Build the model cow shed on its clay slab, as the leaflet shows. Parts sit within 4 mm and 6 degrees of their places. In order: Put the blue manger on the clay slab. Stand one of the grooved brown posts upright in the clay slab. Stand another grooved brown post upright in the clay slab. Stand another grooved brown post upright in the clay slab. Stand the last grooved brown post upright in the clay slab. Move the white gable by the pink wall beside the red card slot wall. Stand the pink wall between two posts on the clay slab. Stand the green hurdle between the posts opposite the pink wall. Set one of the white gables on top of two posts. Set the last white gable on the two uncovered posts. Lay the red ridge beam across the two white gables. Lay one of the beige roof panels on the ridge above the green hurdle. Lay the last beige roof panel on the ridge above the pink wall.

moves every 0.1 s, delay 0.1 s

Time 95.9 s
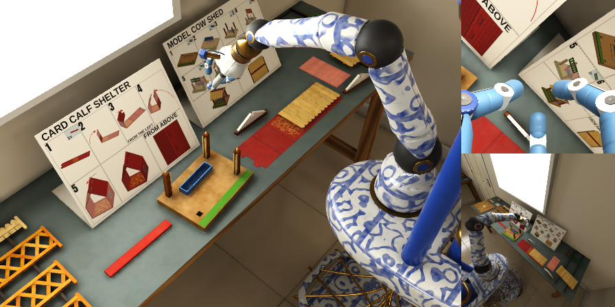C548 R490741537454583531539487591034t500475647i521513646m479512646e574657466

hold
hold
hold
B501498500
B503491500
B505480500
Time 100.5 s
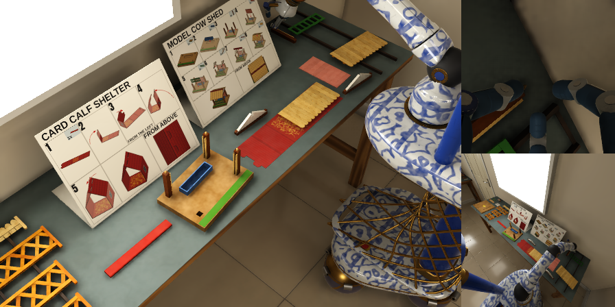C548 R544790680464585540524468591034t500475647i521513646m479512646e599695593

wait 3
R501500499
R501502498500501500500
R501503497
R501504497
R502504497
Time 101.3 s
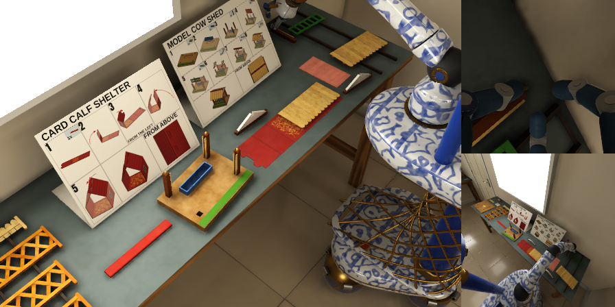C548 R544791680464584540525467591034t500475647i521513646m479512646e599695593

R502504497500501500500
R501504498
R501504499
R501505499
R500504500
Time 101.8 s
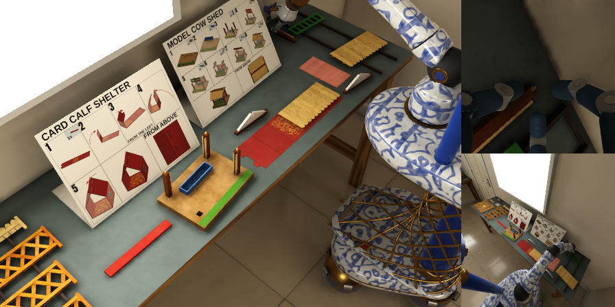C548 R545793678465584540526467591034t500475647i521513646m479512646e599695593

R500504500
R500505500
R500505500
R500505500
R500504500
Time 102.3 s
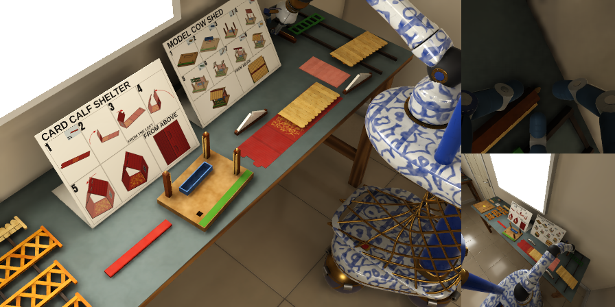C548 R545795678465584540526467591034t500475647i521513646m479512646e599696593

R500504500
R500503500
R500499500
hold
hold
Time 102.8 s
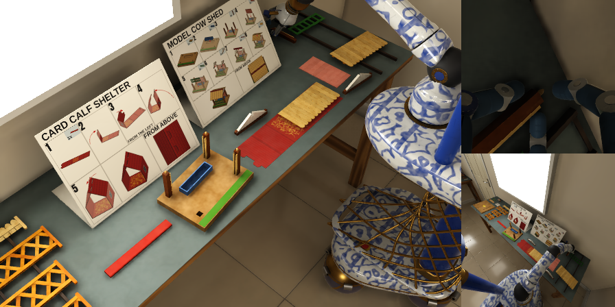C548 R545797678465584540526468591033t500476646i521513646m479512646e599697594

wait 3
R500501500t500504500i498498500m502499500
Rt500510499i493496500m507496500
Rt500512500i490494500m510495500
Rt500505500i491495500m509495500
Rt500499500i496497500m499500500
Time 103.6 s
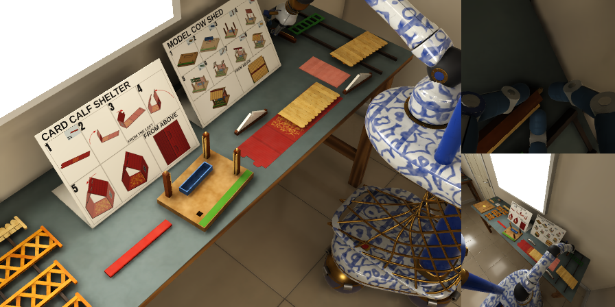C548 R544797678465584540526467591021t500483647i516509647m483510647e599697594

Rt500503498i499499499m503497498
Rt500508497i496498497m507494496
Rt500509497i495497497m508494496
R501500500
Rt500506498i498499499m507492496
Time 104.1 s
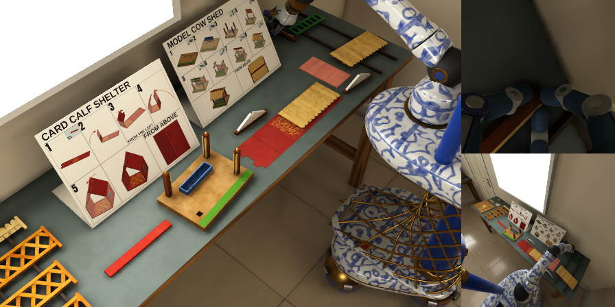C548 R544797678465584540526467591013t500485647i509505644m485511647e599697594

hold
hold
hold
R502499496
R504498491
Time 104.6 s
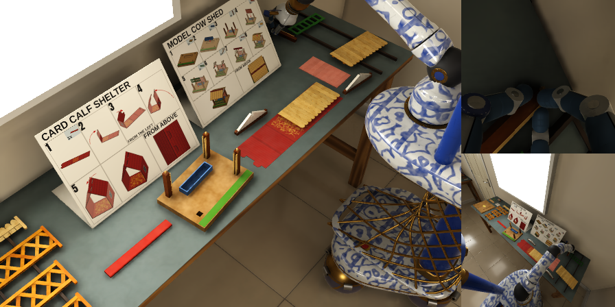C548 R545797678465584540526467591011t500485647i507504643m486511647e599697594

R509498485
R512499479
R512499479
R509500483t500505498m505494497
R505501491t500502499m501498499
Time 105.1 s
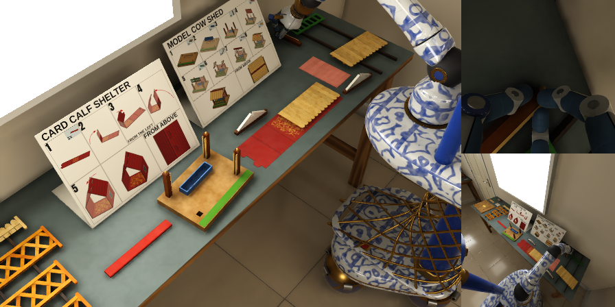C548 R549796670464584541526467591011t500485647i507504643m486511647e603689592

Rt500499500m499500500
R501500499i501501500m499500500
Rt500498500i502501500m499501500
R500500500t500498500i503502501m498501500
Rt500494500i507504501m495502500
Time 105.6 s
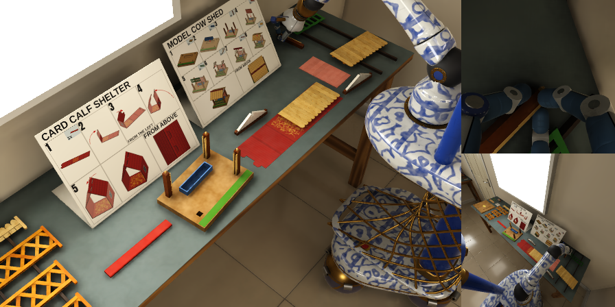C548 R550796668465584540526467591015t500483647i508504643m484513647e604687592

Rt500492500i511506502m494502500
Rt500494499i510506502m496500499
Ri507504502
Ri504502501m499499500
Rm500499500
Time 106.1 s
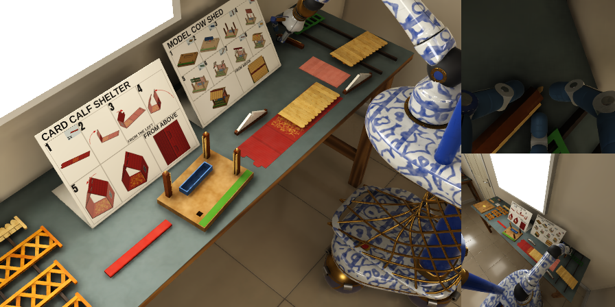C548 R550797668465584540526468591032t500475646i519511646m479514647e604687592

Rm500499500
Ri501501500
hold
R500499500
R500497500
R500494500
R501491500
R501488500
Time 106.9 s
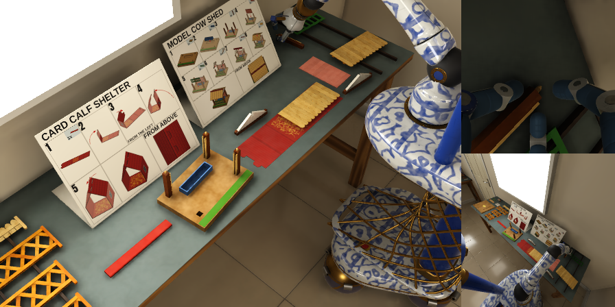C548 R550795668465584540526468591034t500475646i522513646m478513647e604687591

R500487499
R500491499
R500497500
hold
hold
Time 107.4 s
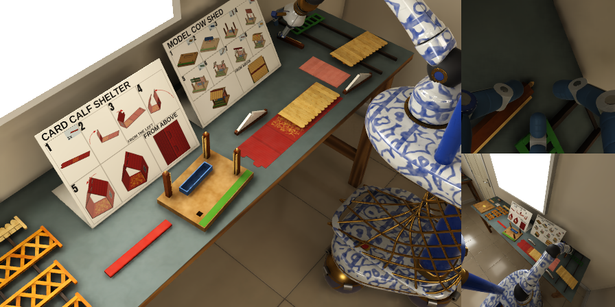C548 R550791668465584540526468591034t500475646i522513646m478513647e604684589

R500497500496502498500t500497500i503502500m497502500
R500494500491505497500t500496500
R500492500487509495500
R503491500484513493500i502501500
R507494499480516491500
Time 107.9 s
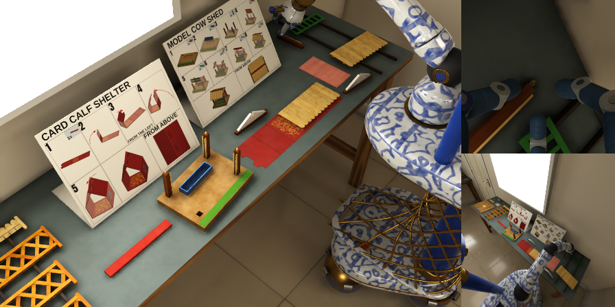C548 R551789668471590533531477592041t500471646i524514646m476514647e599687586

R509498499479518489500
R508504500481517488500
R505508500484515489500
R503509500488512492500
R501507500492508494500
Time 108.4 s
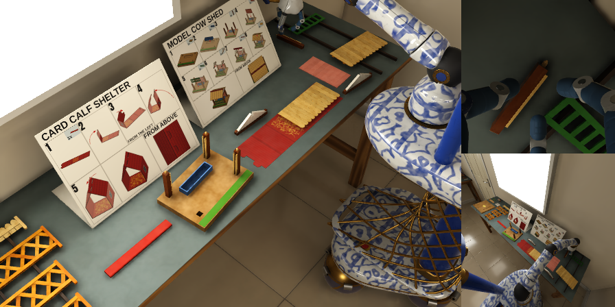C548 R555789667495600507556497583042t500471646i525515646m475515647e593704592

hold
hold
hold
R501500500
hold
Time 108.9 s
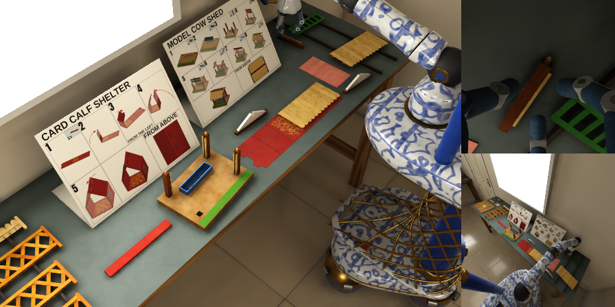C548 R555791666500600500561500579042t500471646i525515646m475515647e594712597

hold
R500507500500501500500
R500515500499501499500t500502500i498499500m502498500
R500518500499501499500t500508500i493496500m507496500
R500516501t500511500i490494500m510494500
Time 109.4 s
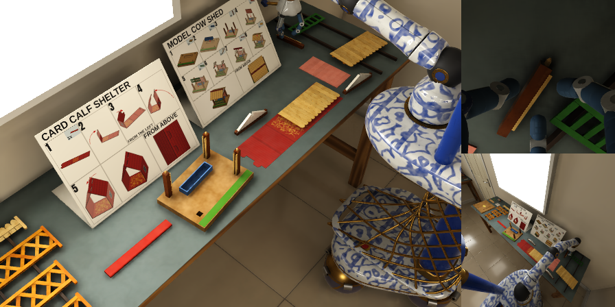C548 R555794666501600499562500578041t500471646i525515646m476514647e594714597

R500510500500501500500t500502500i497498499m504498499
Rt500509496i488493494m513493494
Rt500517491i480488488m521487487
Rt500523488i476485484m524484483
Rm519486486
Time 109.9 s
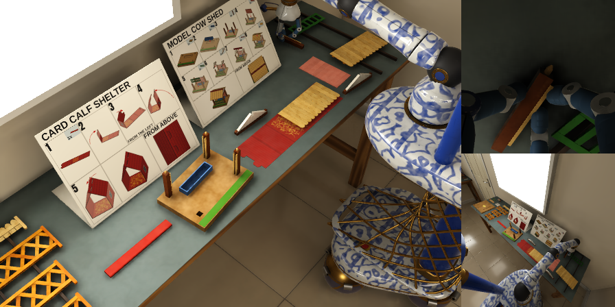C548 R555798666501600499563500578016t500479646i511509643m491509643e594717598

Rt500523488i485487489m514486489
Ri486487489m515486488
hold
hold
R500488499
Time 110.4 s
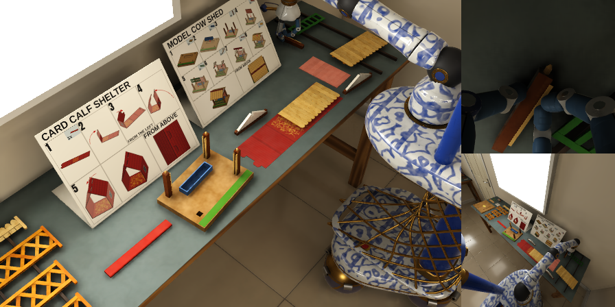C548 R555798666501600499563500578011t500480646i506509641m495509642e594717598

R499475497500499501500
R496461490502498503500
R494453482505496506500
R491449473507494510500
R490450466508494512500e507434452
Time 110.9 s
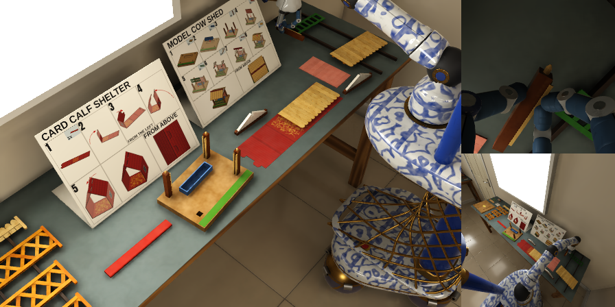C548 R553784663496600502561500580011t500480646i506509641m495509642e593702591

R488452462509494513500e514439451
R487455459509494514500e521445454
R487459457508494514500
R486462455507495514500
R485465453507496514500
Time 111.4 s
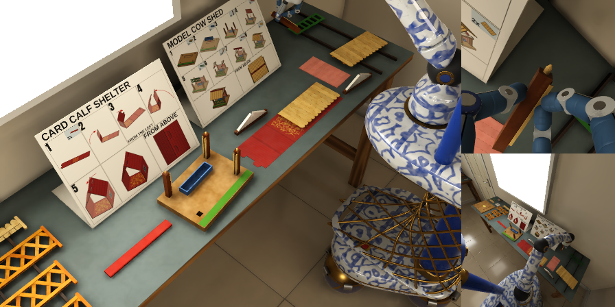C548 R546760644471594517551501586011t500480646i506509641m495509642e602671567

R484467451507496514500
R483469450506497514500
R482472449506498513500
R482476447506498513500
R482479446505498513500
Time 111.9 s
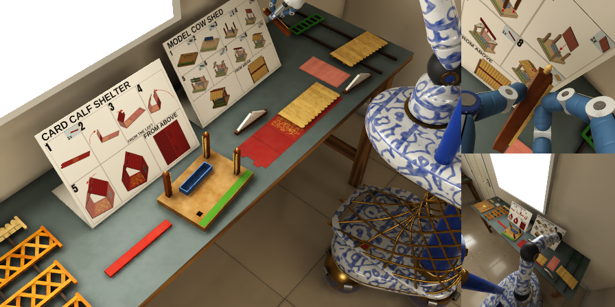C548 R536742619447581526546501589011t500480646i506509641m495509642e621655550

R482482448505499513500
R483486452504500512500
R486491461503500509500
R490494473502499506500
R495496486
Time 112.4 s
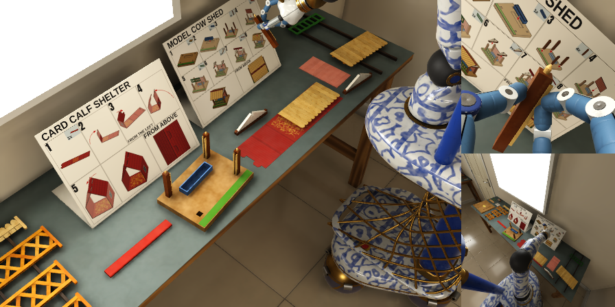C548 R527734594431565532544503590011t500480646i506509641m495509642e632651542

R499498496501500501500
hold
hold
hold
B498503500
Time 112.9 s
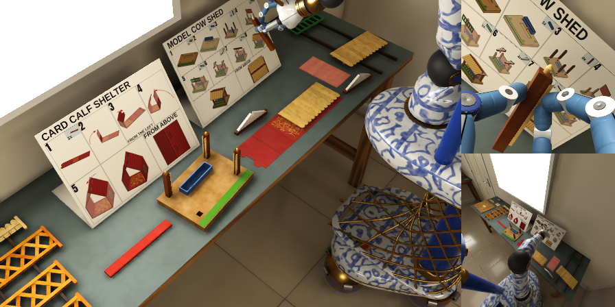C548 R525733590429563533544502590011t500480646i506509641m495509642e633650541

B494510500
B490517500
B487523500
B484528500
B481532500
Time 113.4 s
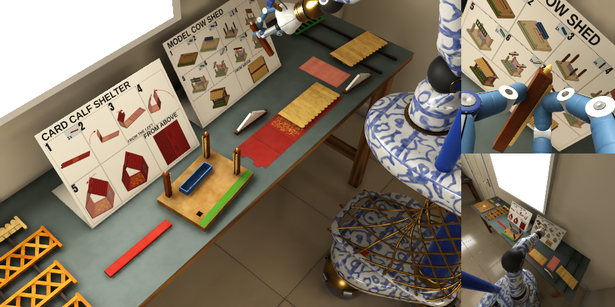C548 R523733582429563533543502590011t500480646i506509641m495509642e632650534

B479535501
B479536501
B480536500
B480534500
B482531500
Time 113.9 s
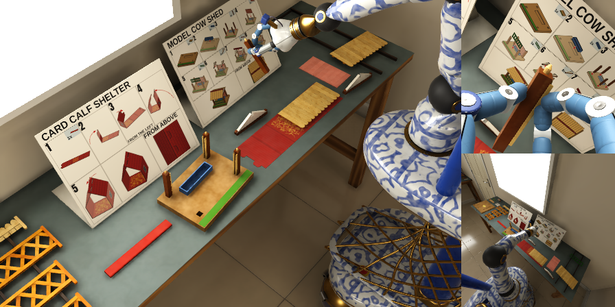C548 R519733561429563533543502590011t500480646i506509641m495509642e627650514

B484527500
B487522500
B491515500
B495508500
hold
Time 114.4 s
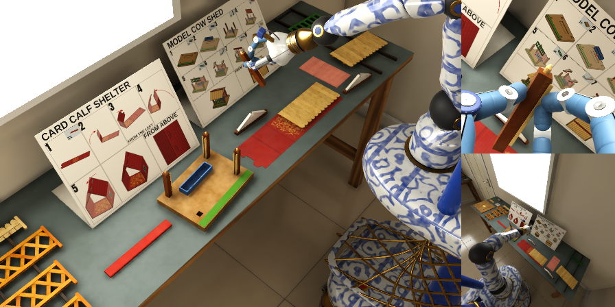C548 R516733547429563533543502590011t500480646i506509641m495509642e624650499

hold
hold
hold
R497499489501500502500
R493498477502501505500
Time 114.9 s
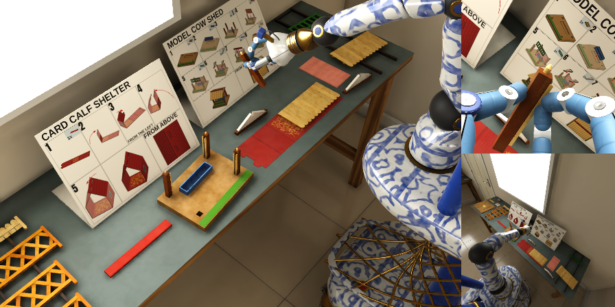C548 R516733547429563533543502590011t500480646i506509641m495509642e624650498

R487498463503501508500
R483498454504501510500
R482500448505502510500
R481502444505502511500e484507473
R480506443505502511500
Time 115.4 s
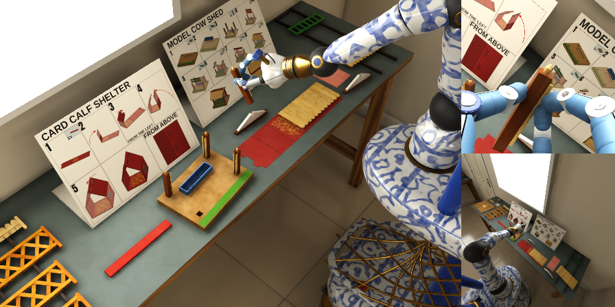C548 R508732526422549539545502589011t500480646i506509641m495509642e622651492

R480508443505502511500
R480512445505503510500
R481515445505503510500
R481519446505504509500
R481522447506504509500e474536452
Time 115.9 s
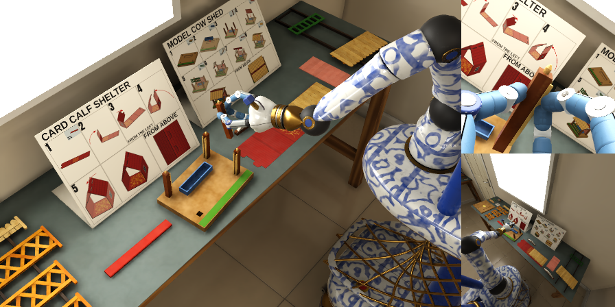C548 R497737497416529546549503587011t500480646i506509641m495509642e609660473

R481526449506504509500e475542452
R482529450506503509500e476547456
R484533453506504508500e477552460
R485537457506504508500
R487540463506503507500
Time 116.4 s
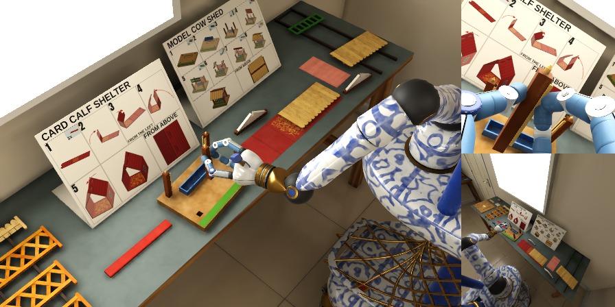C548 R487751471417511555556501583011t500480646i506509641m495509642e595682450

R490540471505503506500
R493533481503502505500
R496524489502500503500
R498513495
hold
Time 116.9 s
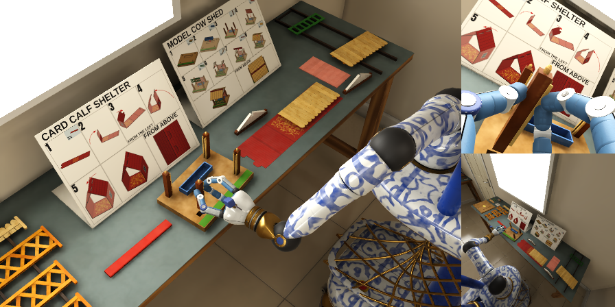C548 R483768460419500559559500581011t500480646i506509641m495509642e587708440

hold
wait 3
R500499501
hold
R500499500
hold
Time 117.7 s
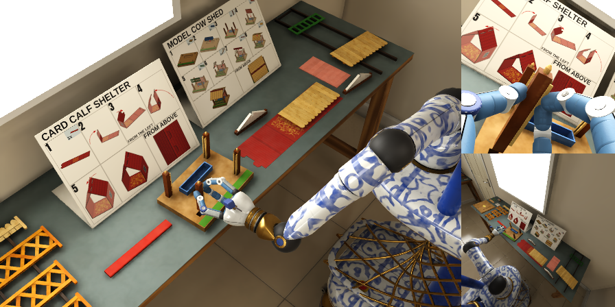C548 R482768460419500558558500581011t500480646i506509641m495509642e587708440

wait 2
R500502501
R499504502
R499505502500499500500
R499505501
R500505501499498500500
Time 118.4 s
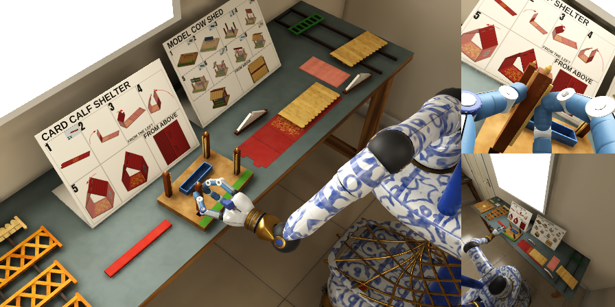C548 R482770460418500557557500582011t500480646i506509641m495509642e587709440

R499505502
R499505502
R499505501500499500500
R499505501500498500500
R499505502
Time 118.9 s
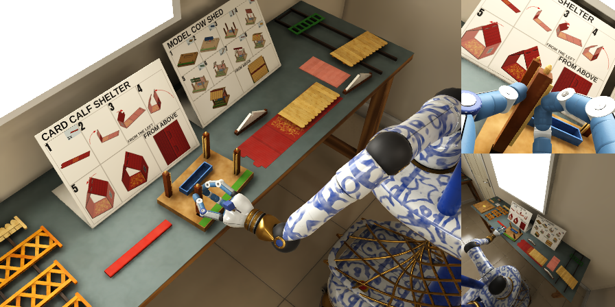C548 R482773461417500555555501583011t500480646i506509641m495509642e586711440

R500506502
R500505500
R500505500
R500505500
R500505500
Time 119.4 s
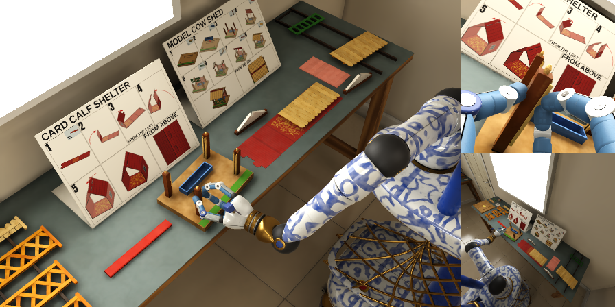C548 R481776461416500555555501584011t500480646i506509641m495509642e586713440

R500505500
R500505501
R500505501
R500505500
R501505500
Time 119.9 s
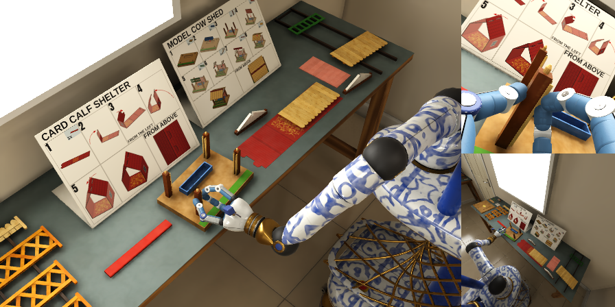C548 R481778461416500555555501584011t500480646i506509641m495509642e585715440

hold
hold
R500501500499500500500
hold
hold
Rt500517492i489490492m511490491
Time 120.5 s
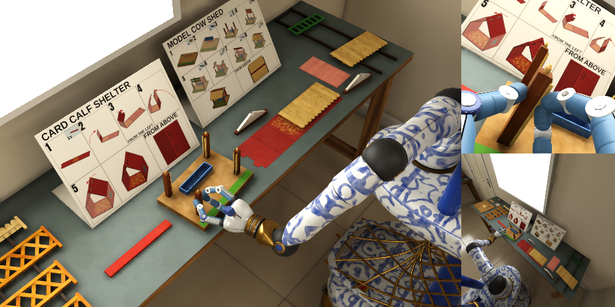C548 R482779461416500555555502584011t500480646i506508641m495509641e585716440

R500500500499500498500t500506498i496496498m504496498
R500500500498499496500t500499500i501500500m499500500
R500499500497499495500t500499500i501501500m499501500
R500499501497500495500t500499499i501501499m498501499e502489502
R499499500496500494500t500499500i501501500m498501500
R500498500496500494500t500497500i502501500m498501500
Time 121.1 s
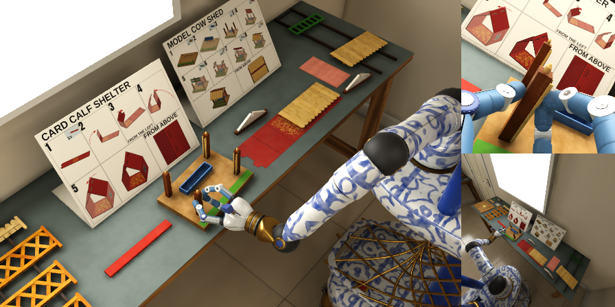C548 R482779461416508554554501584016t500477646i508510642m493510642e585712441

R501497500497500495500
R506496496498500497500t500495500i510503502m489504502
R512495492t500497500i512503503m486503503
R515493491i512503504m487503504
R513494492i508502503m492501503
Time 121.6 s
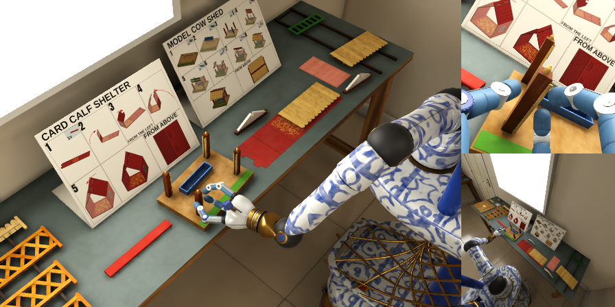C548 R484778460417516554554501584030t500472646i516512643m484513644e587706442

R508496495t500499501m495501502
hold
hold
Ri501500500m499500500
hold
hold
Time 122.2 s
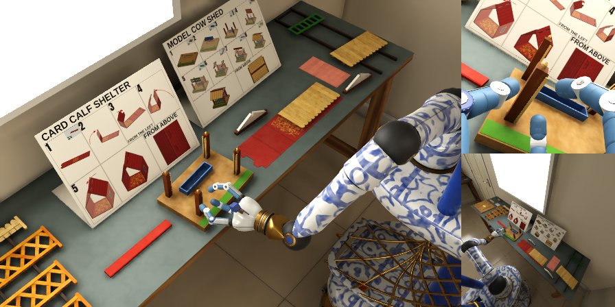C548 R488776457417516554555501584041t500471647i524514646m475514647e589703441

R508494506500500499500
R517488513500499498500t500504500i498499501m503498500
R524485525500498494500t500504499i497498499m505498499
R528486536500498489500t500512496i487492495m514492495e516456517
R530489546500498485500t500503499i497498499m503498499e516453524
